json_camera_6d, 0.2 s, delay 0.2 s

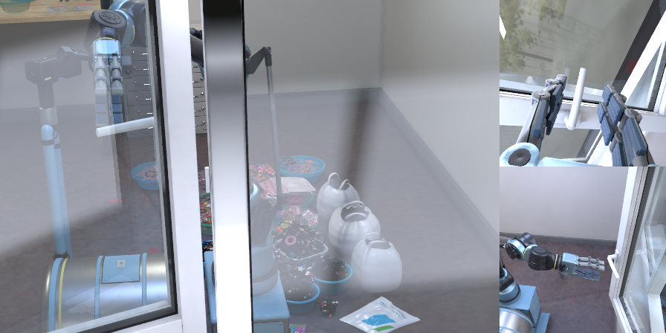R -255 -114 1507, 16 62 -77, -10 78 61, 55. Camera 1927, -3 -92 -40
{"arm": {"position": [-0.255, -0.114, 1.507], "rotation": [-0.982, 0.025, -0.186, -0.096, 0.784, 0.613], "gripper": 0.055}}

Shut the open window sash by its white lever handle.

{"arm": {"position": [-0.247, -0.080, 1.462], "rotation": [-0.973, 0.075, -0.218, -0.062, 0.827, 0.559], "gripper": 0.040}}
